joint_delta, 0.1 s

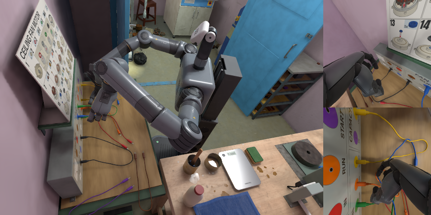R joints 98 26 -108 62 -58 50 -29, 624 119 77, 26 76 -59, -12 -58 -80, 18, tips 17 22 108, 26 71 109, 6 44 74, -13 40 66. L joints 98 104 -72 108 -97 107 -69, 475 372 343, 22 -15 -96, -7 -99 14, 18, tips 17 -22 108, 26 -70 109, 6 -44 75, -13 -40 67. Torso joints 645. Base. Camera 258 825 951, -5 -67 -74, -98 -9 16

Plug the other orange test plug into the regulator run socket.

R530540500571475529444501t500500499i500501500m500500501r500500501 L500501500501500500500501t500500500i500500500m500500500r500500500 B500500500
